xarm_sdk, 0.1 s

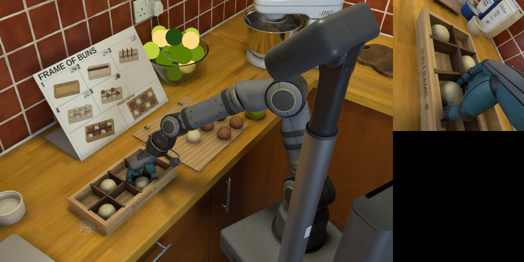R 397 315 36, 0 0 -100, 40 92 0, 30, tips 13 10 104, 13 68 106, 5 37 60. Base. Camera -422 614 927, 67 -39 -63, -51 -86 0
arm.set_servo_cartesian([396.7, 314.8, 35.7, -179.9, 0.3, 156.3])
arm.set_gripper_position(311)
arm.move_thumb(12.7, 10.4, 104.4)
arm.move_index(12.8, 68.3, 105.6)
arm.move_middle(5.3, 36.7, 59.6)
base.move(0.0, 0.0, 0.0)

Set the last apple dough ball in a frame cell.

arm.set_servo_cartesian([400.6, 306.9, 66.3, -179.9, 0.2, 156.3])
arm.set_gripper_position(390)
arm.move_thumb(12.7, 5.4, 104.4)
arm.move_index(12.8, 73.1, 105.6)
arm.move_middle(5.3, 36.7, 61.0)
base.move(0.1, 0.0, 0.0)
